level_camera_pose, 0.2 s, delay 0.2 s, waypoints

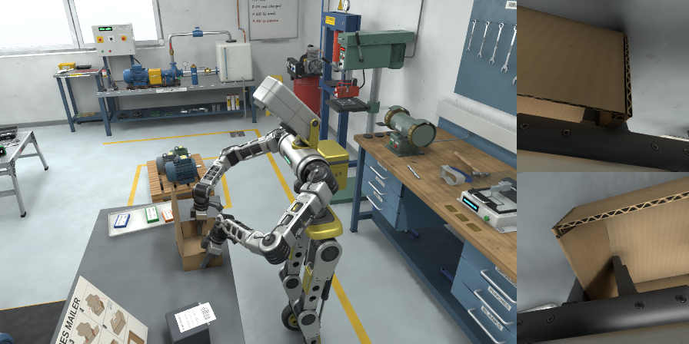R -298 977 1339, -17 98 -3, 21 0 -98, 29. L -251 981 1124, -48 87 -10, 21 0 -98, 9. Base. Camera 1007, -1 46 89, 100 3 0
R425744585483598497521500402029 L437745531452587490521500402009 B500500500

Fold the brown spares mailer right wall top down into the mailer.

R424744587456589490521500402012 L437745531451586490521500402000
